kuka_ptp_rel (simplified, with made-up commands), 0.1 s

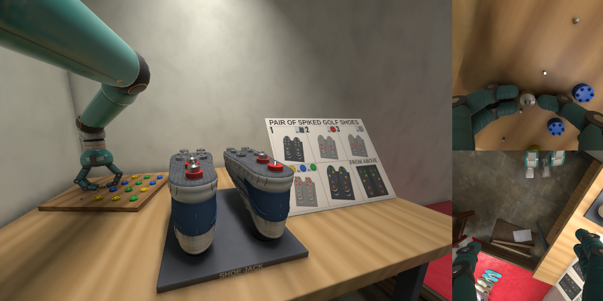R joints 106 60 -48 105 110 -114 -14, 412 -152 346, 0 0 -100, 1 100 0, 126, tips 0 -75 146, 12 74 147, -12 74 147. L joints 91 64 139 68 77 66 -129, 206 748 15, 0 0 -100, 94 -34 0, 23, tips 0 21 129, 12 -19 130, -12 -19 130. Torso joints 456. Base. Head 46 11. Camera 171 66 256, 68 70 -19, 72 -70 0

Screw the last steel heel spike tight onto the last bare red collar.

L: PTP_REL {A1 0.04, A2 0.04, A3 0.02, A4 0.00, A5 -0.05, A6 -0.02, A7 0.00}
L: GRIP(15.7)
L: SET_thumb({thumb_x 0.0, thumb_y -2.6, thumb_z 0.0})
L: SET_index({index_x 0.0, index_y 2.7, index_z -0.2})
L: SET_middle({middle_x 0.0, middle_y 2.6, middle_z -0.1})
